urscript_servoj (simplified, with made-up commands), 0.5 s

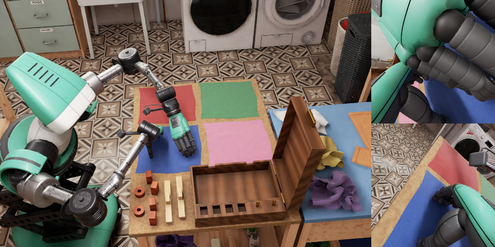R joints 123 26 -84 98 118 -65 -33, 485 80 17, 1 1 -100, -22 98 1, 85, tips 15 -3 124, 21 97 126, 4 97 125, -12 98 121, -28 98 106. L joints 128 54 -92 108 95 -51 -31, 624 105 16, 42 7 -90, -21 98 -2, 85, tips 15 3 124, 21 -97 125, 4 -97 125, -12 -97 122, -27 -97 106. Torso joints 55. Base. Camera 852 -935 1171, -15 70 -70, 98 17 -4
right: servoj([2.1467, 0.4553, -1.4715, 1.7149, 2.0535, -1.1396, -0.5676])
right: rq_move(29)
right: set_thumb([0.015, -0.003, 0.124])
right: set_index([0.021, 0.097, 0.126])
right: set_middle([0.004, 0.097, 0.125])
right: set_ring([-0.012, 0.098, 0.121])
right: set_little([-0.028, 0.098, 0.106])
left: servoj([2.2267, 0.9477, -1.6097, 1.8801, 1.6615, -0.8912, -0.5420])
left: rq_move(29)
left: set_thumb([0.015, 0.003, 0.124])
left: set_index([0.021, -0.097, 0.125])
left: set_middle([0.004, -0.097, 0.125])
left: set_ring([-0.012, -0.097, 0.122])
left: set_little([-0.027, -0.097, 0.106])
set_torso([0.055])
set_base([0.000, 0.000, 0.0000])

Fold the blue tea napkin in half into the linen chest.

right: servoj([2.1427, 0.4559, -1.4734, 1.7161, 2.0503, -1.1367, -0.5684])
left: servoj([2.2235, 0.9457, -1.6104, 1.8782, 1.6589, -0.8888, -0.5421])
left: rq_move(30)
left: set_thumb([0.015, 0.003, 0.125])
left: set_index([0.021, -0.097, 0.126])
left: set_little([-0.028, -0.097, 0.106])
